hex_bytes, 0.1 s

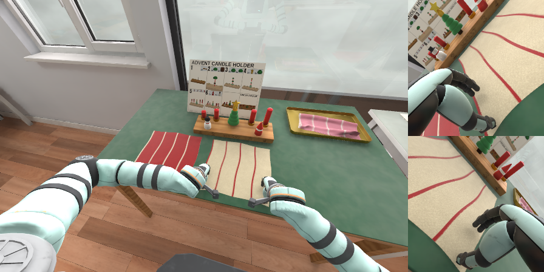R 204 568 238, 0 100 2, 25 -2 97, 51, tips 12 8 104, 17 71 105, 3 71 105. L -18 568 298, 1 100 3, -25 3 -97, 51, tips 13 -8 105, 18 -71 105, 3 -71 105. Base. Head 15 38. Camera 587, -3 72 69, 100 4 0

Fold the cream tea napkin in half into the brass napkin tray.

8008008098008008005B08008008008008008008008008008017FF8088008008005C1800800800800800800800800800800800800800800
